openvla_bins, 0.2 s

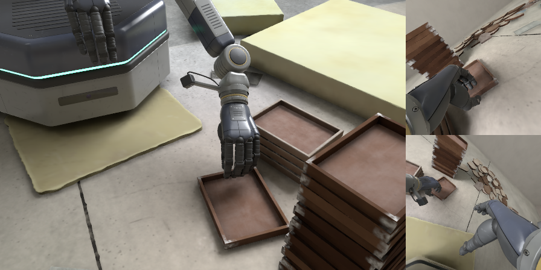R -192 -178 753, 0 78 63, 36 58 -73, 96, tips 15 -12 123, 21 106 124, 4 106 125, -13 107 122, -28 104 102. L 53 72 837, -7 94 34, -16 -35 92, 25, tips 15 -26 124, 21 -68 125, 4 -64 125, -12 -65 122, -28 -67 109. Camera 608, -1 -78 -63

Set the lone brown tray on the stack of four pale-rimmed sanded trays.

128 128 128 128 128 128 255 128 128 128 128 128 128 128 128 128 128 128 128 128 128 128 128 131 131 127 127 129 50 128 127 128 128 130 128 128 131 128 128 131 128 128 131 128
